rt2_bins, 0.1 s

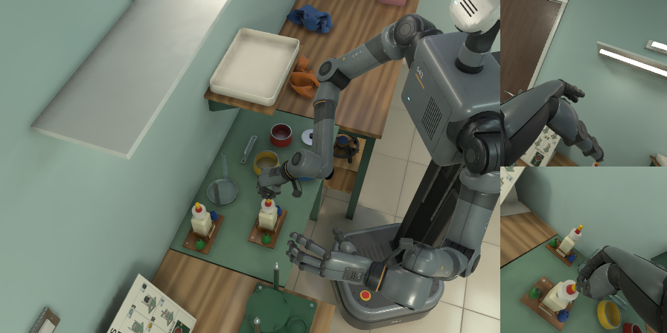R 552 -37 219, 1 0 -100, 90 -44 1, 0, tips 19 41 123, 24 52 122, 6 46 115, -14 43 57. L 525 331 607, 32 -89 -31, -91 -20 -36, 96, tips 17 13 122, 29 -106 124, 6 -107 125, -18 -107 121. Base. Camera 733 793 1564, -9 -58 -81, -98 19 -3

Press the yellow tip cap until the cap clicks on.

0 128 128 127 128 128 128 255 128 128 128 128 128 128 128 129 129 128 128 128 128 128 128 128 128 128 0 128 128 128 128 128 128 128 128 128 128 128 128 128 128 128
